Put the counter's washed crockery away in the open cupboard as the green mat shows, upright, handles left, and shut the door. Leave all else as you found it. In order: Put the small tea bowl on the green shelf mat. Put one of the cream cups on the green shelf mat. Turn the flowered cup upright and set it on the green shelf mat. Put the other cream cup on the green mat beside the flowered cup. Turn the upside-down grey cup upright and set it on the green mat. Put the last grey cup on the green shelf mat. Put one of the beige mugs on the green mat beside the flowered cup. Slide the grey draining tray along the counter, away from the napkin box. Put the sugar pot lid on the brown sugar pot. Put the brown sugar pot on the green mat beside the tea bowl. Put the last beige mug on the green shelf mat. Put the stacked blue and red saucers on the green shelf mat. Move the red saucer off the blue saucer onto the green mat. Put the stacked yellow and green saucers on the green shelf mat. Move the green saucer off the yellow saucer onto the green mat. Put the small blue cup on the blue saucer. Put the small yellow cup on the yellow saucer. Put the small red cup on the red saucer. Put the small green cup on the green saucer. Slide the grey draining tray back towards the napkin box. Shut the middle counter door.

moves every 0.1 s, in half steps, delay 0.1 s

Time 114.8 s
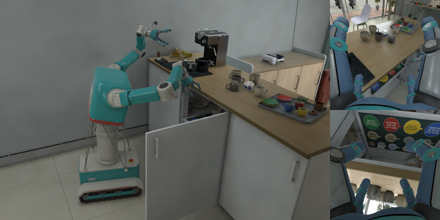C526 R554688714551585508521478595084t500451623i549500623m500549623r451500623e506663644 L507615795595514472492424435126t500573623i573500623m500427623r427500623e449660860

R489416454506518503500e461436477
R487422456509516503500e461444477
R485430458510514504500e464456477
R482434461511514503500e464458479
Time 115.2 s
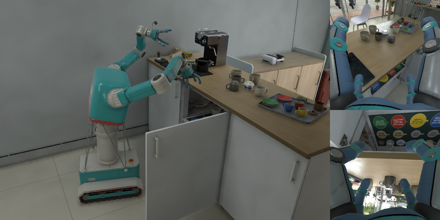C526 R552671704550586507534473590084t500451623i549500623m500549623r451500623e498649639 L507615795595514472492424435126t500573623i573500623m500427623r427500623e449660860

R482442466510512501500e469468481
R484450471510510501500e473476482 L497496500
R485460475509508503500e477480486
R488468480507506501500e480482489
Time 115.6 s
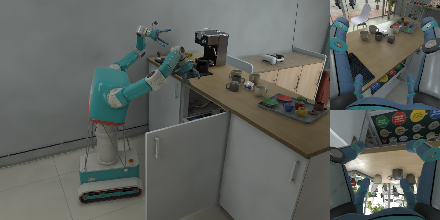C526 R549660697549586509542467585084t500451623i549500623m500549623r451500623e491642634 L507615795595514472492424435126t500573623i573500623m500427623r427500623e449660860

R490474487506504500500
R491482492504504501500
hold
R499496499
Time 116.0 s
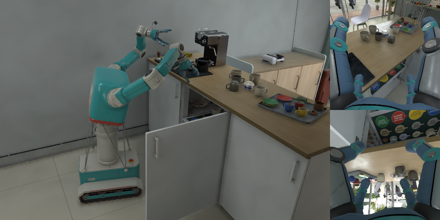C526 R547656695549587511545465582084t500451623i549500623m500549623r451500623e488640632 L507615795595514472492424435126t500573623i573500623m500427623r427500623e449660860

hold
hold
B501500498
B503500491
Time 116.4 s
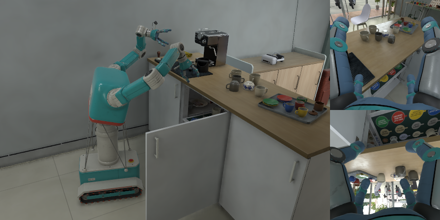C526 R547656695549587511545465582084t500451623i549500623m500549623r451500623e488640632 L507615795595514472492424435126t500573623i573500623m500427623r427500623e449660860

B505500480
R497496497 B508499469
L499496496 B511498461
B514497455
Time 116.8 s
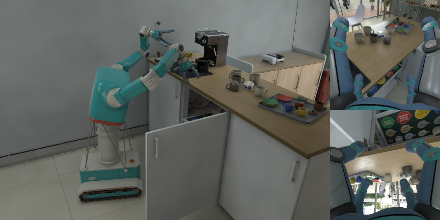C526 R547655685549587507550465579084t500451623i549500623m500549623r451500623e484640628 L513614789593514465487424436126t500573623i573500623m500427623r427500623e459660858

R501500499 B517495449
B519493445
L500498497 B521490447
R500498500 B523488448
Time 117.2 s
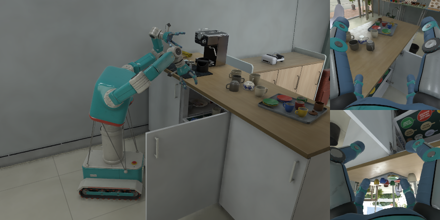C526 R542655659550587497565465567084t500451623i549500623m500549623r451500623e470640616 L531615767584514447475424440126t500573623i573500623m500427623r427500623e489659847

B524486446
B525483443
B527481442
B527479443
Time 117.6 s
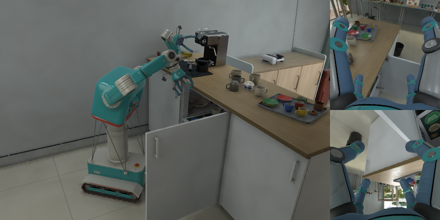C526 R531655628547587485580465548084t500451623i549500623m500549623r451500623e448640604 L547614735568514428460424448126t500573623i573500623m500427623r427500623e531659820

B526476444
B524474449
B523471454
B521469460
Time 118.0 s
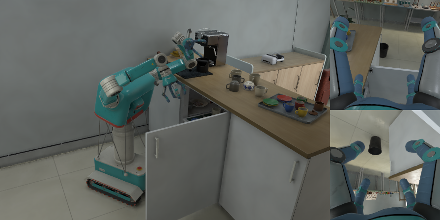C526 R518655606543587476588465531084t500451623i549500623m500549623r451500623e434640600 L555615708552514416451424457126t500573623i573500623m500427623r427500623e553659798

B518467467
B515465475
B512463483
B509462492
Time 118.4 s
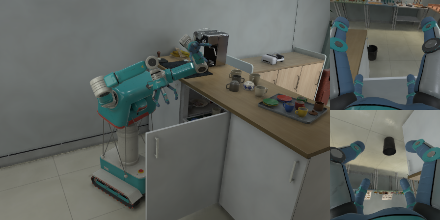C526 R505656589539587469592465516084t500451623i549500623m500549623r451500623e418640597 L559615683537514408445424466126t500573623i573500623m500427623r427500623e574659768

B505460502
R500496503 L497496506 B502459513
B504459519
B514460521
